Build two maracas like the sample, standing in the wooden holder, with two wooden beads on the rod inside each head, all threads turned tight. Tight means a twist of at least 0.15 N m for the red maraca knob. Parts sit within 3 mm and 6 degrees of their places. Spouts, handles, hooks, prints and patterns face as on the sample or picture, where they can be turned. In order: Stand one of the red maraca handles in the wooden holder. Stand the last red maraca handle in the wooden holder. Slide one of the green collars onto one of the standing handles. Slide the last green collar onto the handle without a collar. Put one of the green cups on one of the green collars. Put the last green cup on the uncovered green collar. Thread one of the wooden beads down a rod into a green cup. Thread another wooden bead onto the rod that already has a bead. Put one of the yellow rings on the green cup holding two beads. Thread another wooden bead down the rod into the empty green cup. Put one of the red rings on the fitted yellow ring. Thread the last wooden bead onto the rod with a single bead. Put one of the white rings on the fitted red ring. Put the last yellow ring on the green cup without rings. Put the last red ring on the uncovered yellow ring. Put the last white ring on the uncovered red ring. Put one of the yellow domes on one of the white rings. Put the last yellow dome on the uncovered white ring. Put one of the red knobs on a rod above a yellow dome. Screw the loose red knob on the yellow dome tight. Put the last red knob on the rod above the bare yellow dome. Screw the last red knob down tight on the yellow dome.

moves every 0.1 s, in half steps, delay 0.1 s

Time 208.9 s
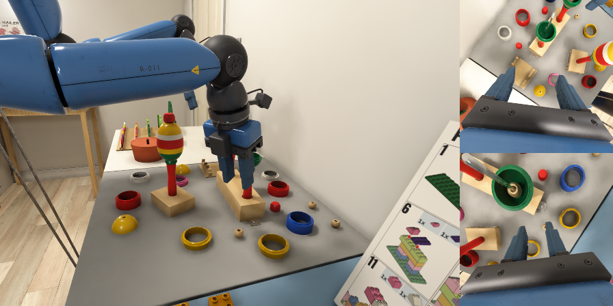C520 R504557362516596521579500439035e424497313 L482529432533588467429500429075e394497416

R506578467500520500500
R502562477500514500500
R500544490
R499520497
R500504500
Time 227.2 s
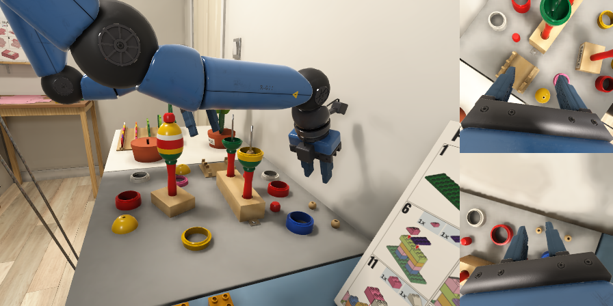C520 R552561386533588533570500429035e463495331 L482550432533588467429500429075e393516416

R500540500e500540500 L500540500e500540500
R500540500e500540500 L498540499e500540500
R500536500e497540501 L498536499e500540500
R500526500e497542501 L500526500e502540501
R500514500e497530501 L500512500e503526502
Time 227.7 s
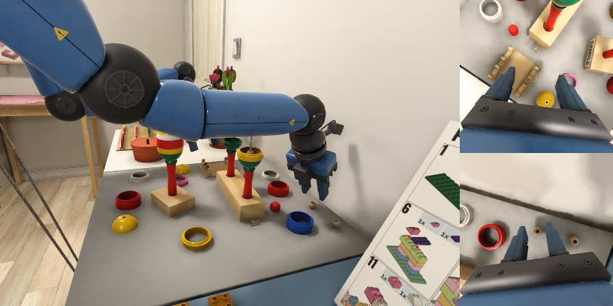C520 R552572386533588533570500429035e463506331 L482561432533588467429500429075e393527416

hold
hold
hold
R497500501
hold
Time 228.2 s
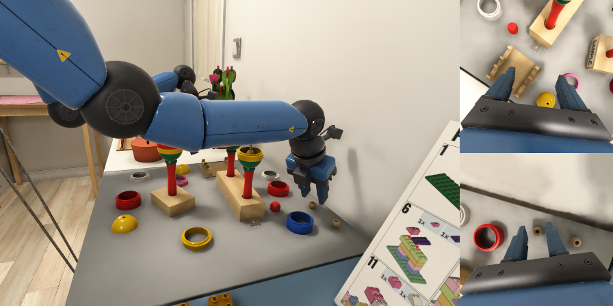C520 R552574386533588533570500429035e462510331 L482562432533588467429500429075e394531416

R500508500
R502520501
R502526501
R500524500
R500516500
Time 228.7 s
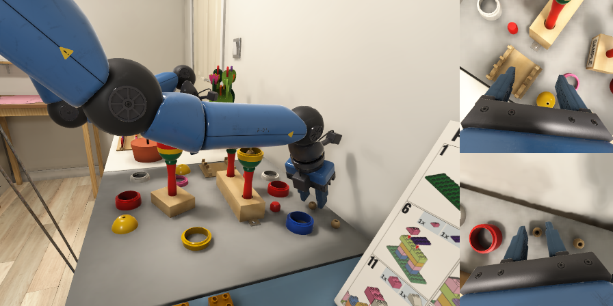C520 R552577387533588533570500429035e463509332 L482562432533588467429500429075e394531416

hold
hold
R498500499500500500465
L500500500
R500500500
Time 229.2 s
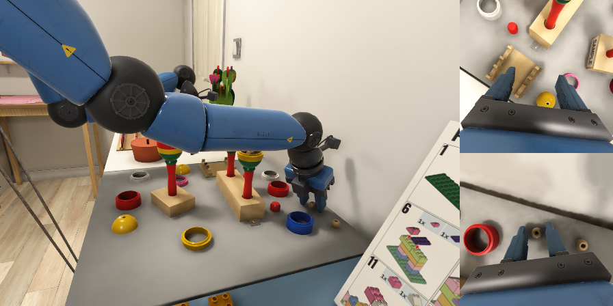C520 R552580387533588533570500429035e464509332 L482562432533588467429500429075e394531416

hold
hold
hold
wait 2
R500480500
R500458500
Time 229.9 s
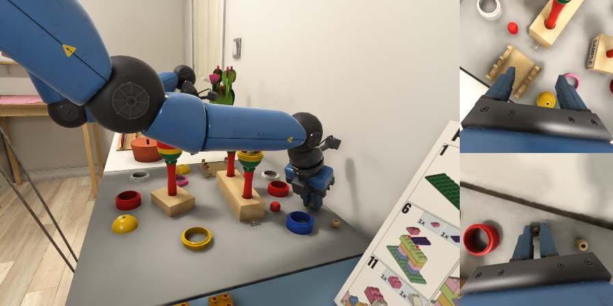C520 R552580387533588533570500429016e464508332 L482562432533588467429500429075e394531416

R494436501500498500500
R488422504500496500500
R479416510500492500500
R468414514500488500500
R457420519500486500500
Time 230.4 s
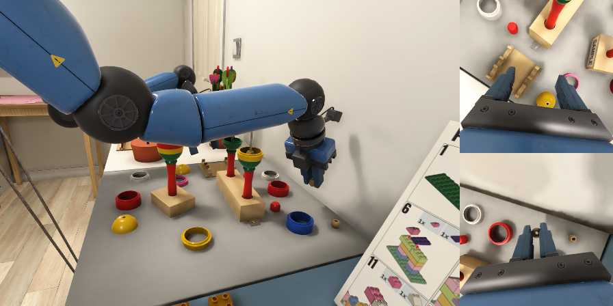C520 R550562388532588534573500431016e460512331 L482562432533588467429500429075e394531416

R451426522499486502500
R441432525499486502500
R433438529500486500500
R426442534500486500500
R423446534501484503500
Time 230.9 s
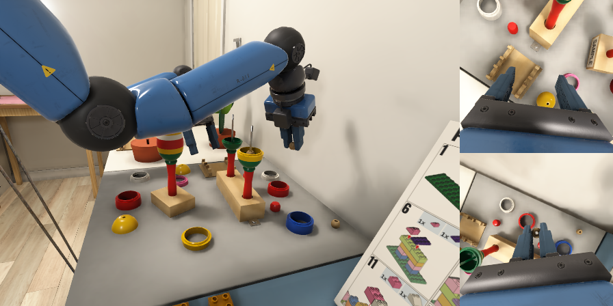C520 R537543393528588538580500440016e454515332 L482562432533588467429500429075e394531416

R420450535501484503500
R419452536500484500500
R417454535500486500500
R420458535499488502500
R431468530499492502500
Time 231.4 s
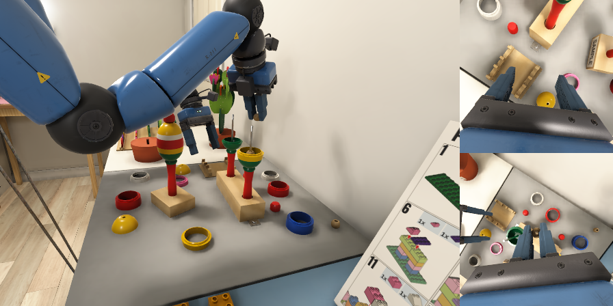C520 R513527403523588542588499453016e448518336 L482562432533588467429500429075e394531416

R446480526502494501500
R467500516
R487514505
R497514501
hold
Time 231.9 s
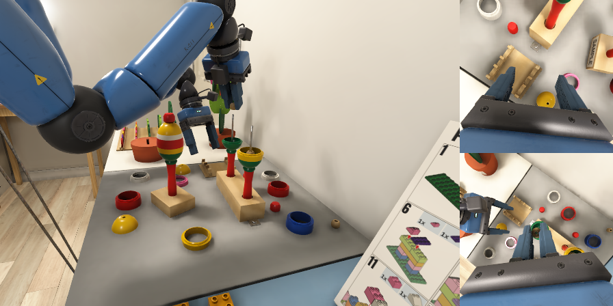C520 R501524409520588543590500457016e443519338 L482562432533588467429500429075e394531416

hold
hold
R499502502
R500506500
R500508500
R500510500
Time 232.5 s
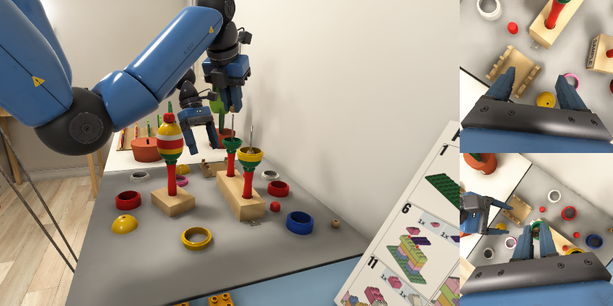C520 R501526409520588543590500457016e443519338 L482562432533588467429500429075e394531416

R500510500
R500510500
R500506500
hold
R498500499
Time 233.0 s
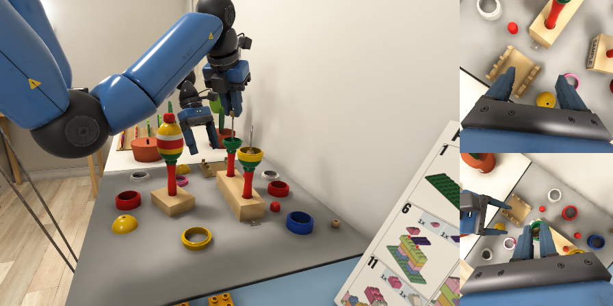C520 R501528409520588543590500457016e442520337 L482562432533588467429500429075e394531416

hold
hold
R500518500
R500540500
R500554500
R500556500
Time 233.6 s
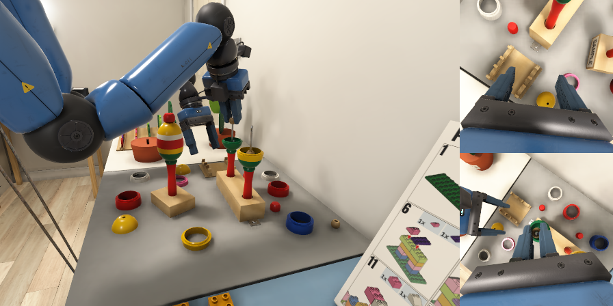C520 R501534409520588543590500457016e440521336 L482562432533588467429500429075e394531416

R498546499
R498530499500500500514
R500514500
R500504500
hold
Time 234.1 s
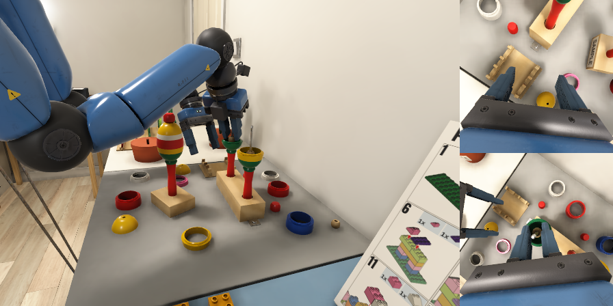C520 R501543409520588543590500457029e437523333 L482562432533588467429500429075e394531416

hold
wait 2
R500482500 L518488503
R499466497 L541474504
R495472487497500501500 L565462504
R492488473 L583454504
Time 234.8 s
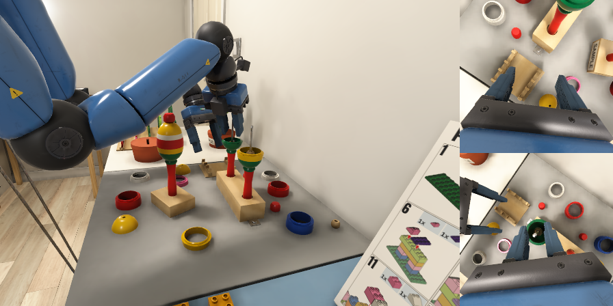C520 R501540409520588543591500457030e438523333 L485561432533588467429500429075e398530418

R502496455496502502500 L592452498
R518498442492506504505 L593454492
R549496447492510504500 L590460482
R579496460492512504500 L586470474
R594502470492514504500 L576484465
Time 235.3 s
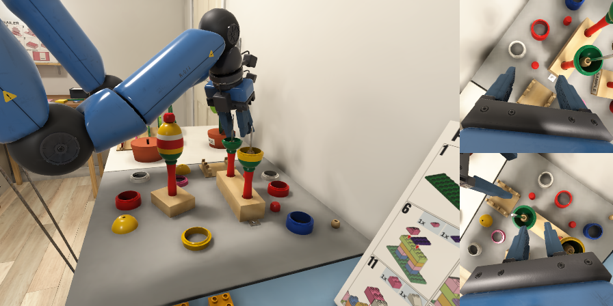C520 R505538397519591537589500454030e440523330 L510548430532589467429500430075e420519423

R599510474493516503500 L564498457
R595520471497516501500 L553512444
R589532467501516498500 L544524433
R580544458502518497500 L539544430
R574554454503520495500 L535558432
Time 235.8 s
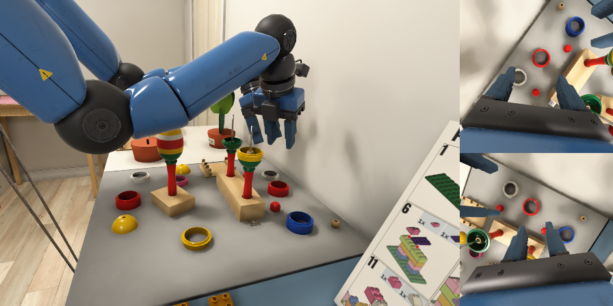C520 R531542389522593531581500441035e454516332 L528549417532589467429499429075e432512419

R567562452506522495500 L526572448
R563566451506522495500 L517578468
R560568452505522493500 L507568486
R557566452505524493500 L501552496
R551558458505522493500 L500528500
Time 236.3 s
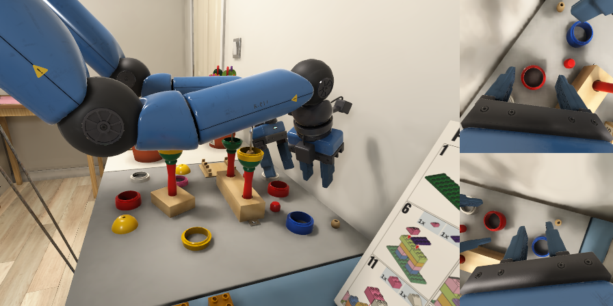C520 R550559375531590529568501426035e459515326 L534568404532589467429500430075e436509414

R542550468502518494500 L499508502
R524542480501512496500
R509534494
R500520500
hold
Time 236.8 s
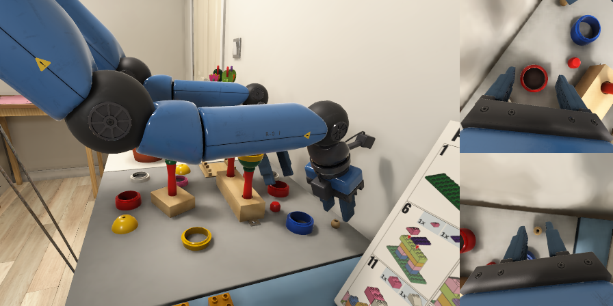C520 R559573367538589526557500418035e462512324 L534571404533588467429500429075e436509414

hold
R500498500
L500502500
L500516500
L501530498
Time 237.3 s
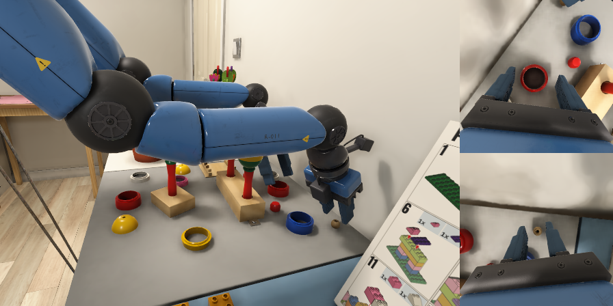C520 R559573368538588526557500418035e462512324 L534572404533588467429500429075e436509414

L501534498
L500532500
L499520502
hold
hold
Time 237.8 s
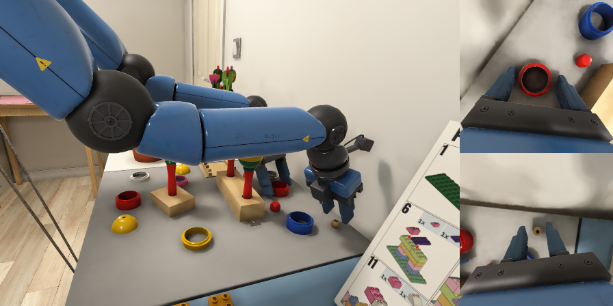C520 R559574368538588526557500418035e462512324 L534580404533588467429500429075e438507414

L498498499500500500476
hold
hold
L500500500
hold
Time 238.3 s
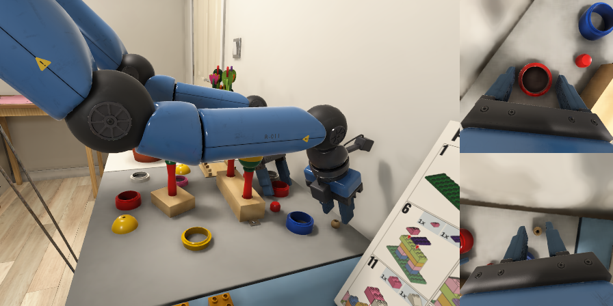C520 R559573368538588526557500418035e462512324 L534579404533588467429500429071e438507414

hold
hold
hold
L500480500500500500490
L499458497
L502436487502498501500
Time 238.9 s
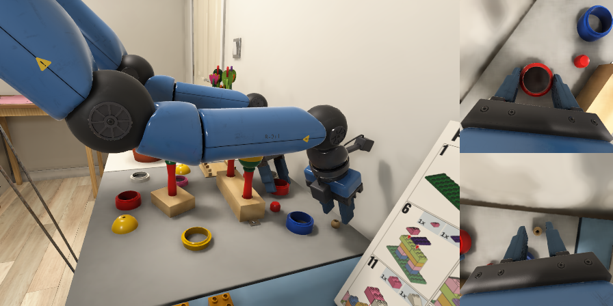C520 R559574368538588526557500418035e462512324 L535576404533588467429500429058e438508414

L501420474503494502500
L495410465503492502500
L485412458501492503500
L478412458499492502500
L473412462500492500500
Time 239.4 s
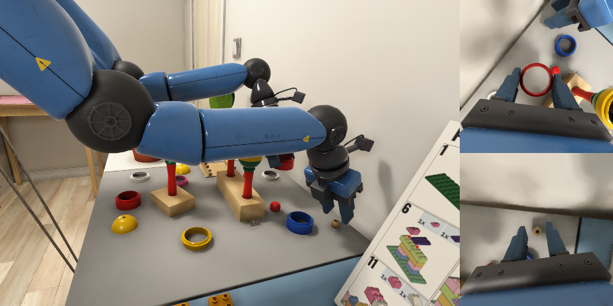C520 R559574368538588526557500418035e462512324 L533554396534589471434500425058e434511410

L471412465498492499500
L472410466498492499500
L471412465499492502500
L466420462499492502500
L452442460500494500500
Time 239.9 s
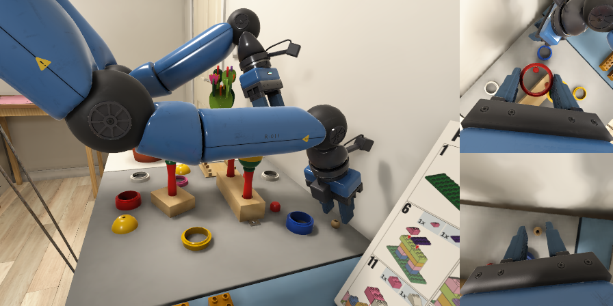C520 R559573368538588526557500418035e462512324 L524529386537589473440500420058e432513405

L439466462
L442488472498500499500
L455508484
L477526491
L494536498
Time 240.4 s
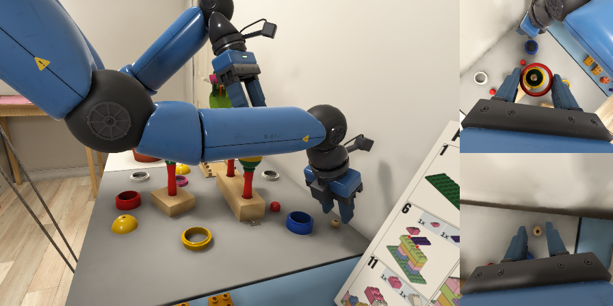C520 R559573368538588526557500418035e462512324 L511525379538588473442500419058e424518401

L500536500
L500530500
L500516500
hold
hold
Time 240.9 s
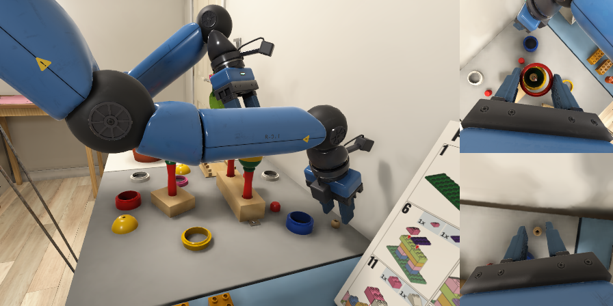C520 R559574368538588526557500418035e462513324 L510532379538589473442500419058e420521402

L502512501
L503524502
L502530501
L500528500
L498522499
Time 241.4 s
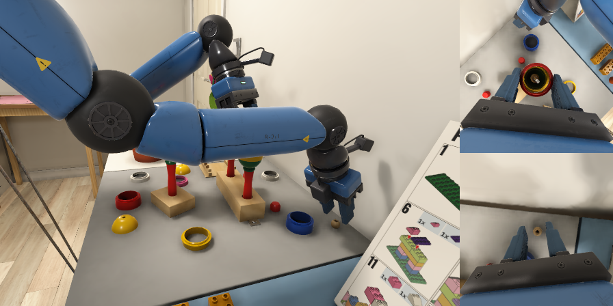C520 R559574368538588526557500418035e462512324 L511537379538589473442500419058e419522402

L498514499
L500510500
L499506502
L499506502
L500506500
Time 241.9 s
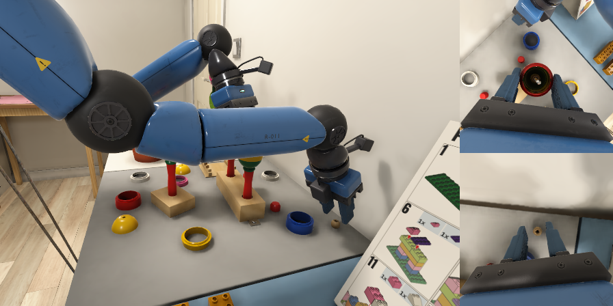C520 R559573368538588526557500418035e462512324 L511541379538589473442500419058e417523402

hold
hold
R502512501 L498500499500498500513
R502524501
R502526501
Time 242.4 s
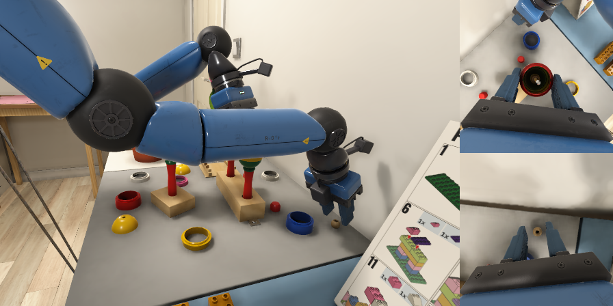C520 R560575368538588526557500418035e463512324 L511541379538589473443500418058e416523402

R500524500
R500514500
hold
L500498500
R500498500500500500465
hold
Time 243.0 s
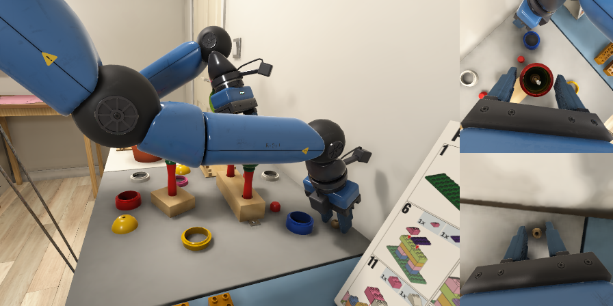C520 R560579368538588526557500418035e464511325 L511541379538589473443500418071e416523402

hold
hold
hold
hold
hold
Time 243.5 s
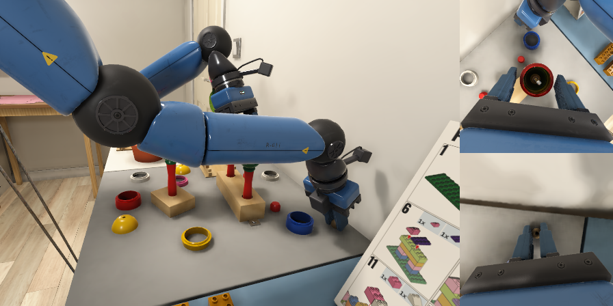C520 R560579368538588526557500418017e464511325 L511541379538589473443500418071e416523402

hold
R497480501 L500478500
R493456503 L499454502
R478436514500496500500 L501430506
R463424525500492500500 L505418511500500500503
R452416535500488500500 L511430527
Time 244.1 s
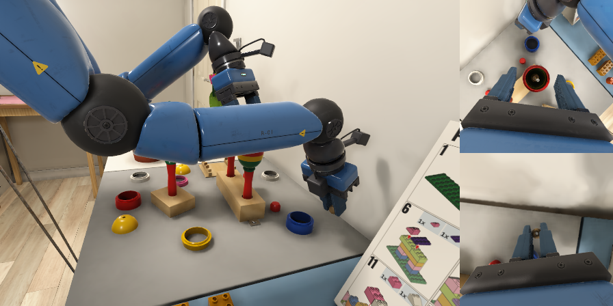C520 R557569370538588527559500419017e461514324 L511530380538588473443500418071e420521402

R445416540502482501500 L518454544
R443418541502480501500 L528484561
R443418541500478500500 L536510574
R439422543499478502500 L537536579
R436424546499478502500 L533554579
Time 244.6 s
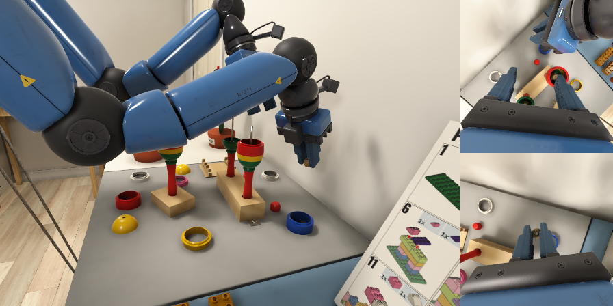C520 R541546380533588534572500430017e454518326 L519524395538589473442500418071e429515407

R433426548500478500500 L530568572
R429432550500478500500 L529576567
R425442552501478503500 L527582560
R422450556501478503500 L524586556
R418462558500480500500 L524588553
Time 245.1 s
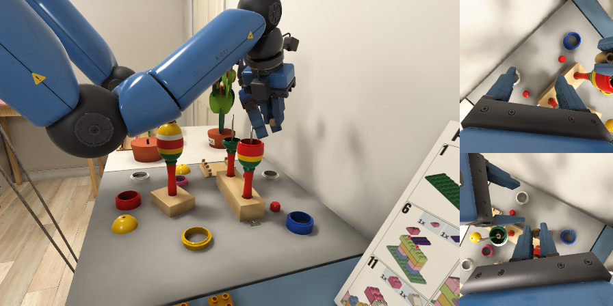C520 R522528394525588540584500446017e451517332 L527544414538589473442499418074e429515416

R416472561500482500500 L522590552
R422482556499486502500 L520590548
R435492545500492500500 L518588541
R459506528502496501500 L512572525
R482518512 L506552509
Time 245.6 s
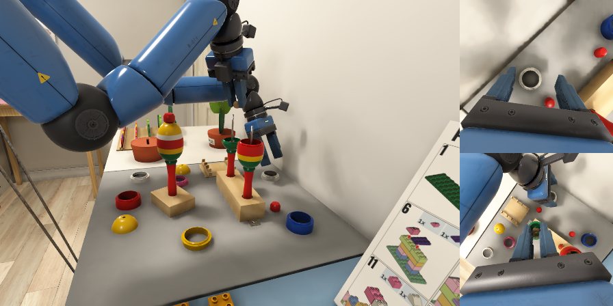C520 R502522408521588542590499457017e445518339 L533569427538589473442499418074e433510422

R496514502 L502528501
R498506499
hold
hold
hold
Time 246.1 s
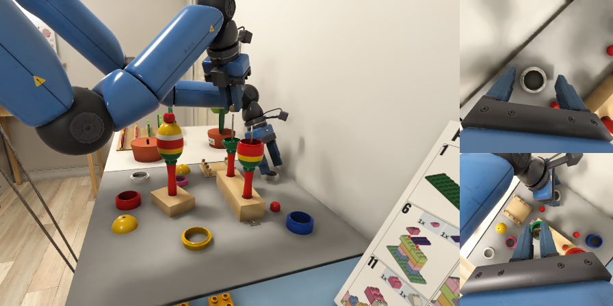C520 R501525409520588543590500457017e443519338 L533574427538589473442500418074e435509423

hold
hold
R503500499
R503502502
R502504501
R500508500
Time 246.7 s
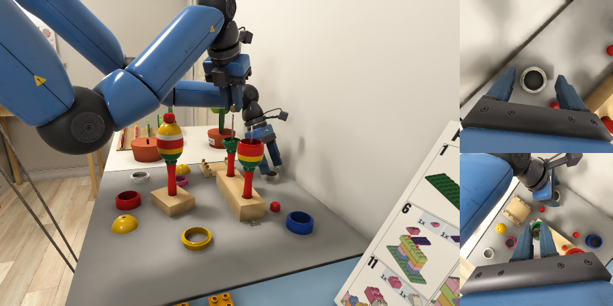C520 R501525409520588543590500457017e443519338 L533574427538589473442500418074e435509423

R498510499
R498510499
R500508500
R500506500
hold
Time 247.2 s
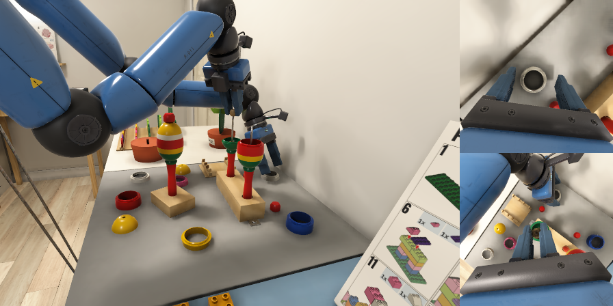C520 R501528409520588543590500457017e442520337 L533574427538589473442500418074e435509423

hold
hold
R500518500
R500540500 L500502500
R498554499 L502512501498500499500
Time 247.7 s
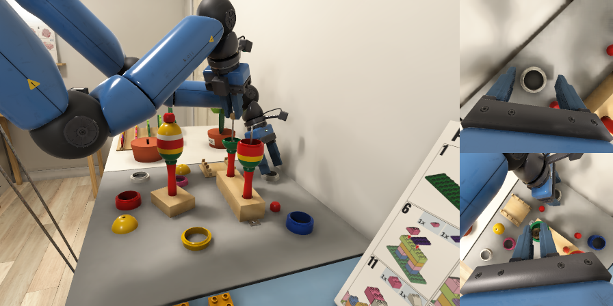C520 R501531409520588542590500457017e442520337 L533574427538589473442500418074e435509423

R498554499 L504522501
R500546500 L504526501
R500530500 L502524501
R498516499 L500514500
R498504499 L500504500
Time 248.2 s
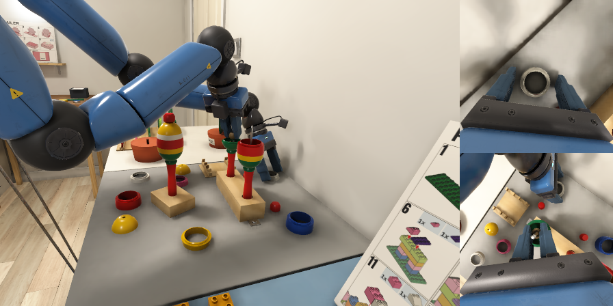C520 R501543409520588542590500457017e438523333 L534580428538588473442500418073e437506423

R500498500
R502498501500500500513 L498502499500500500473
hold
R500500500
hold
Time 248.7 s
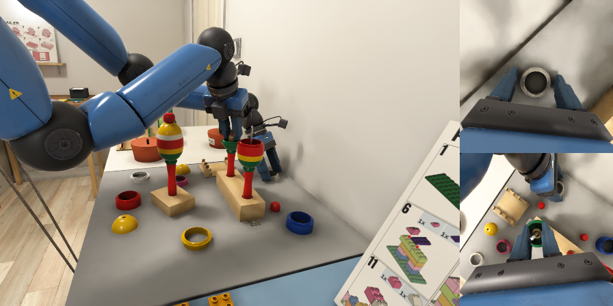C520 R501543409520588542590500457022e438523333 L534580428539588473443500418067e437507423

hold
L500502500
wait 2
R500482500 L500498500
R499466497 L500494500
R492466487501500498500 L500486500
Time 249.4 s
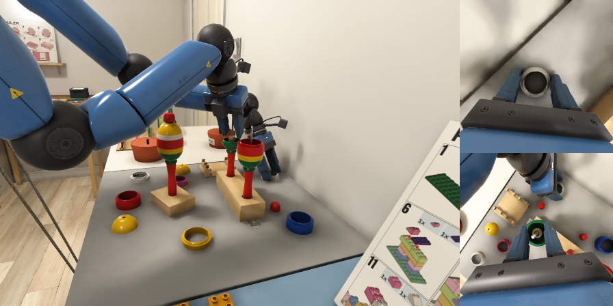C520 R501542409520588543590500457030e438523333 L534580428539588473443500418055e437507423

R483474471504500498540 L498478499
R472474446506498499540 L497456493
R463472423507498497540 L494436484
R462480408508498496540 L488420472
R464492402507498497528 L483412461
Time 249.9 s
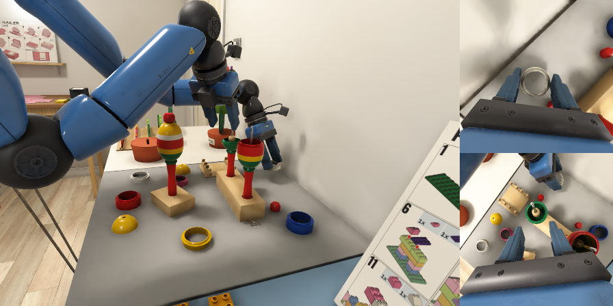C520 R495533396522586547591500458054e433527326 L533568426539588473443500418055e434510422

R471516405504500498500 L480410455
R481542409504502498500 L478412451
R482558414503502499500 L479414446
R481564419503502499500 L478416444
R483560420 L475420439
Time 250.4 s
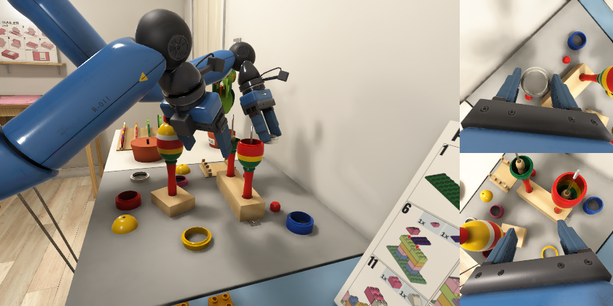C520 R488542370523583551591500458075e416533308 L527543412539588473443501418055e429515416

R481554421501502498500 L471426433
R484542438501500498500 L468436427
R491528457 L467446421
R496514478500500500500 L466460416
L466476416
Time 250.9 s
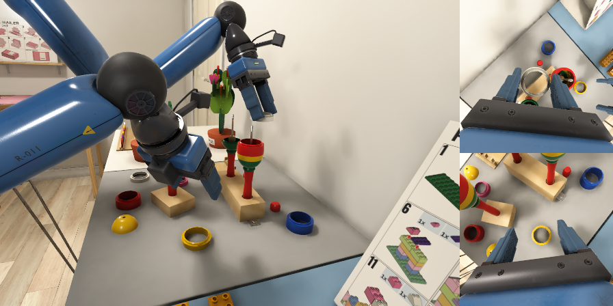C520 R484553354524582552591500458075e398533301 L519527395539588473443500418055e428516408

L470492428
L476506447
L488516472
L496522492
R500500500 L499516502
